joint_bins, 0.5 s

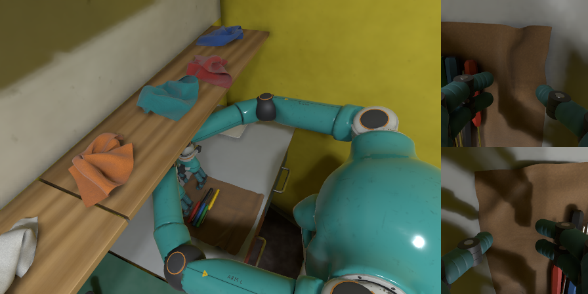R joints 91 35 -69 68 82 -86 -129, 580 -89 856, 0 1 -100, -100 0 0, 43, tips 0 -31 146, 12 29 147, -12 29 147. L joints 88 24 -58 63 -110 94 53, 573 31 858, 1 0 -100, 100 0 1, 43, tips 0 30 146, 12 -29 147, -12 -30 147. Torso joints 452. Base. Camera 173 393 1659, 34 -61 -71, -91 -42 -7

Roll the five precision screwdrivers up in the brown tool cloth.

125 125 128 123 128 130 125 87 128 128 128 128 128 128 128 128 128 126 125 127 122 129 126 124 86 128 128 128 128 128 128 128 128 128 128 128 128 128
